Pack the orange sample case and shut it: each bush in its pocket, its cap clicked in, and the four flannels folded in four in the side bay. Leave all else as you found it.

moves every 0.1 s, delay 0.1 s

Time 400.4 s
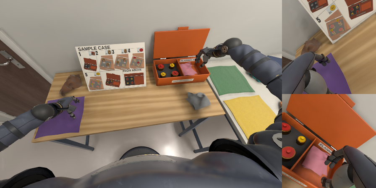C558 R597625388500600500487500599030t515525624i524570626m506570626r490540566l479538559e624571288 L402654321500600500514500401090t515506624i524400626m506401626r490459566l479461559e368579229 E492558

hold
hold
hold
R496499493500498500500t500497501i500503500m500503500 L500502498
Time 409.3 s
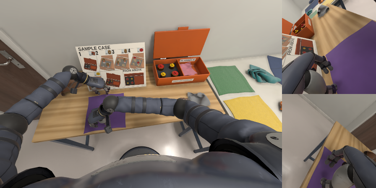C558 R445654297500600500401500487035t515522624i524572626m506572626r490540566l479538559e548610301 L438654349500600500401500486033t515477624i524429626m506429625r490460566l478461559e391592275 E492558

R501500500
hold
hold
R500507500 L499506500
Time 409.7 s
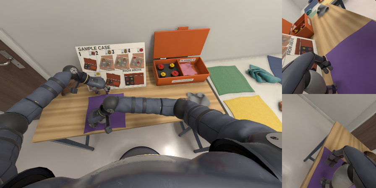C558 R445654297500600500401500487035t515522624i524572626m506572626r490540566l479538559e548610301 L438654349500600500401500486033t515477624i524429626m506429625r490460566l478461559e391592275 E492558

R499514501 L499513500
R499519501 L499519500
R498520501 L498521501
R498519500 L498520501
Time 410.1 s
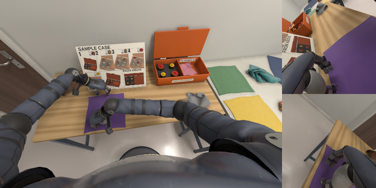C558 R445661297500600500401500487035t515522624i524572626m506572626r490540566l479538559e547611299 L437661349500600500401500486033t515477624i524429626m506429625r490460566l478461559e394594276 E492558

R499516500 L499516501
R500509500 L500509501
L500503500
Lm500499500
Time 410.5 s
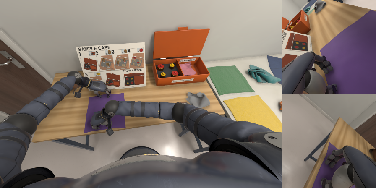C558 R444664298500600500401500487034t515522624i524571626m506571626r490540566l479538559e546612298 L437664350500600500401500486033t515478624i524429625m506430625r490460566l478461559e395596277 E492558

hold
Rt501504500i500495500m500495500 Lt500496500i500504500m500504500
Lt500495500i500505500
Rt500504500i500494500m500494500
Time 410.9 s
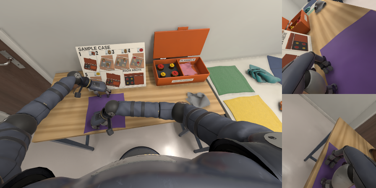C558 R444664297500600500401500487029t515524624i524568626m506568626r490540566l479538559e547612298 L437664350500600500401500486029t515476624i524431625m506432625r490460566l478461559e395596277 E492558

Rt500504500i500494500m500494500 Lt500495500i500505500m500505500
Rt500504500i500494500m500494500 Lt500496500i500505500
Rt500504500i500494500m500494500 Lt500496500i500505500m500505500
Rt500505500i500494500m500494500 Lt500495500i500506500m500505500
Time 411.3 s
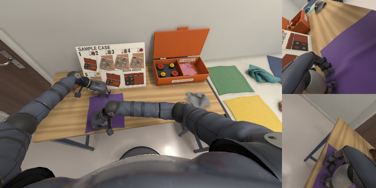C558 R444664297500600500401500487019t515527624i524562626m506561626r490540566l479538559e546612298 L437664350500600500401500486020t515471624i524436626m506437625r490460566l478461559e395596277 E492558

Rt500505500i500494500m500494500 Li500506500m500505500
Rt500505500i500494500m500494500 Lt500495500i500506500m500505500
Rt500505500i500494500m500494500 Lt500495500i500506500m500505500
Rt500505500i500494500m500494500 Lt500495500i500506500m500505500
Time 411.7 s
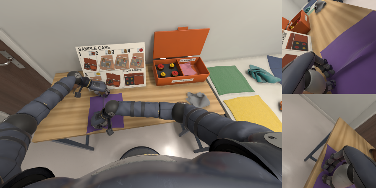C558 R444664297500600500401500487007t514532625i524554626m506554626r490540566l479538559e546612298 L437664350500600500401500486009t515466625i524443626m506443625r490460566l478461559e395596277 E492558

Rt501506500i500494499m500494499 Lt500495500i500506500m500505500
Rt501506499i500494498m500494499 Lt500495500i500507499m500505500
Rt501508499m500495499 Lt500495500i500507499m500505500
Rt501511497i498495499m499495498r500500499l500501500 Lt500494500m500505500
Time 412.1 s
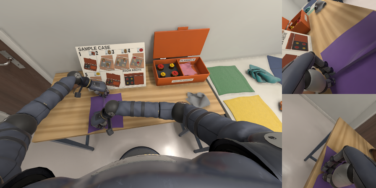C558 R444664297500600500401500487000t515534625i525549625m507550626r490540566l479538559e546612298 L437664350500600500401500486000t516463625i525448626m506448626r490460566l478461559e395596277 E492558

R500504500t503527489i495488495m498488493r500500497l500501498 Lt500496499i499503499m500502499
Rt506541478i493481490m497481487 Lt501479492i496510496m499509495r500500499l501500499
Rt507544475i493478489m497480486r500500497l501500497 Lt504463482i493518492m498517490r500500497l501500497
Rr500500497l501500497 Lt506453473i492523488m497522486
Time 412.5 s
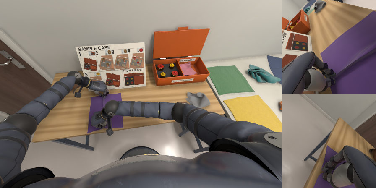C558 R444664297500600500401500487000t514536625i523549625m507549625r490540563l479539557e546612298 L437664350500600501401500486000t515463625i524451625m506449626r490460565l479461558e395596277 E492558

Ri493479489 Lt506454473r500500497
Rm497479487r500500497l500500498 Lr500500497l501500498
Rr500500497l500500498 Ll501500498
Rt507544475l500500498 Lr500500497l500500498
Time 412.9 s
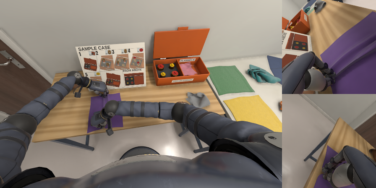C558 R444664297500600500401500487000t514536625i524546624m506549625r490540560l479539554e546612298 L437664350500600500401500486000t516461625i524450626m506450625r490460561l479461555e395596277 E492558

Rm497479486r500501497l500501498 L500503500r500500497l500500498
R501500500l500501498 L500499500l500500498
R501495500 L499495499r500499497l500499498
R501490500r500501499l500501499 L499490499
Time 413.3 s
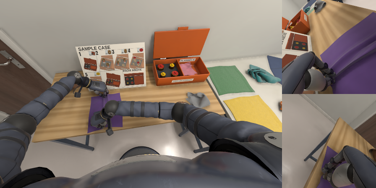C558 R444664297500600500401500487000t514536625i523546624m506549625r490541557l478540552e547612297 L437664349500600500401500486000t516461625i524450626m506451625r490460558l479460553e395595276 E492558

R500487499 L499486499l500499499
R500486498r499502499l500501499 L500485499r500499499l500499499
R499486499 L500486499
R499487499 L500488499r500499499l500499499
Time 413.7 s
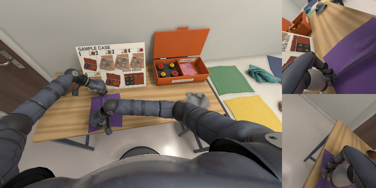C558 R444658297500600500401500487000t514536625i523546624m506549626r490542556l478542551e547611299 L437658349500600500401500486000t516461625i524450626m506451625r490458557l478459552e392593275 E492558

R499489499 L499490499r499499499
R500493500 L500493499
Rr500501500 L500497500
Lr500499500
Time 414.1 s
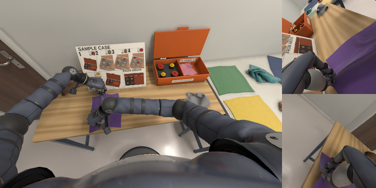C558 R444655296500600500401500487000t514536625i523546624m506549626r490543556l478542551e547610300 L436655349500600500401500486000t516461625i524450626m506451625r490458556l478458551e391592275 E492558

hold
R500500499
R499495498 L500495498
R499489496 L499489496
R498482495 L498482494
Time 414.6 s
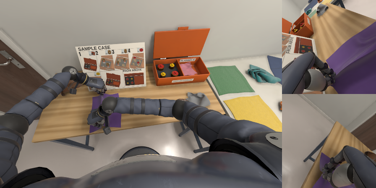C558 R443653296500600500401500487000t514536625i523546624m506549626r490543556l478542551e546610300 L436653348500600500401500486000t516461625i524450626m506451625r490457556l478458551e390592274 E492558

R498477493 L497477492
R497475492 L497475491e486488493
R497475491 L497475490e486487493
R497475489 L498476489
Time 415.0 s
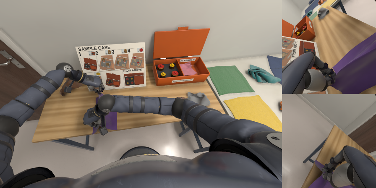C558 R442644293500600500401500487000t514536625i523546624m506549626r490543556l478542551e544608302 L435644345500600501401500486000t516461625i524450626m506451625r490457556l478458551e385587271 E492558

R498476487e493493505 L499477486
R499478485e494489509 L499478484
R499479484e494485513 L498479484
R499482485e493483514 L498482486
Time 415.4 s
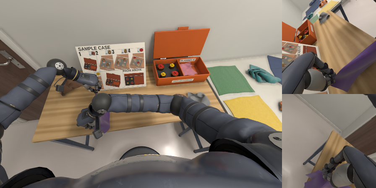C558 R442634287500600500401500487000t514536625i523546624m506549626r490543556l478542551e541604306 L434634339500600501401500486000t516461625i524450626m506451625r490457556l478458551e379583266 E492558

R499487488e494482514 L499486488
R499492493e496487509 L500492493
Re499495504
hold
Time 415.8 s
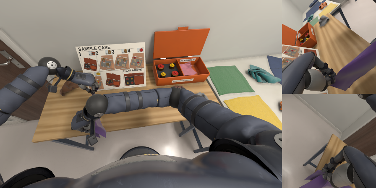C558 R441629283500600500401500487000t514536625i523546624m506549626r490543556l478542551e540599310 L434629335500600500401500486000t516461625i524450626m506451625r490457556l478458551e377581264 E492558

hold
hold
hold
hold
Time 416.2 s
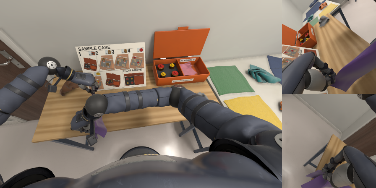C558 R441629283500600500401500487000t514536625i523546624m506549626r490543556l478542551e540598309 L434629335500600500401500486000t516461625i524450626m506451625r490457556l478458551e377581264 E492558

hold
hold
hold
hold
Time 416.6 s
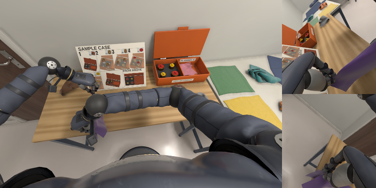C558 R441629283500600500401500487000t514536625i523546624m506549626r490543556l478542551e540598309 L434629335500600500401500486000t516461625i524450626m506451625r490457556l478458551e377581264 E492558

hold
hold
hold
hold
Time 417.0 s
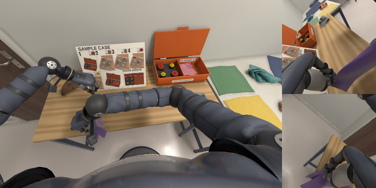C558 R441629283500600500401500487000t514536625i523546624m506549626r490543556l478542551e540598309 L434629335500600500401500486000t516461625i524450626m506451625r490457556l478458551e377581264 E492558

hold
hold
hold
hold
